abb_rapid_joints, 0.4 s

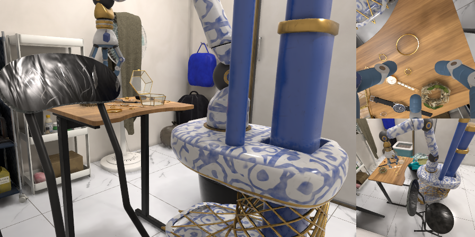R joints -37 16 -9 92 3 73 -4, 446 216 834, -1 0 -100, 86 51 -1, 58, tips 0 -37 146, 32 19 146, -32 18 147. Torso joints 273. Base. Camera -406 757 875, 66 -72 -21, -74 -68 2
MoveAbsJ [-36.5,15.7,-9.1,92.1,2.7,72.8,-3.7], vmax, fine, tool0;
g_MoveTo 58.1;
Set_thumb [0.0,-36.9,146.2];
Set_index [32.2,19.1,146.2];
Set_middle [-32.0,18.4,146.7];
Set_torso [273.4];
Set_base [0.0,0.0,0.0];

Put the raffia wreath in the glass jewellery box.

MoveAbsJ [-31.4,28.0,-9.4,80.7,4.8,72.0,-8.8], vmax, fine, tool0;
g_MoveTo 44.5;
Set_thumb [0.0,-31.3,146.2];
Set_index [25.6,15.1,146.2];
Set_middle [-25.5,14.5,146.1];
Set_base [0.1,0.0,0.0];
